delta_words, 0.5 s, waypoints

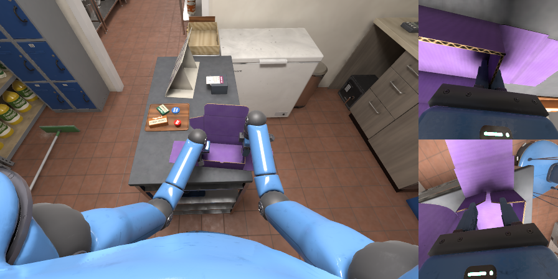R 180 750 441, -1 100 0, -9 0 -100, 51. L -42 814 461, 2 97 25, -100 0 9, 8. Base. Camera 837, 0 83 55, 100 0 0

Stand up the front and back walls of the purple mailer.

R down 1 near 1 tipnear 1 open 1 L down 6 away 1 tipaway 0 close 8 B500500500
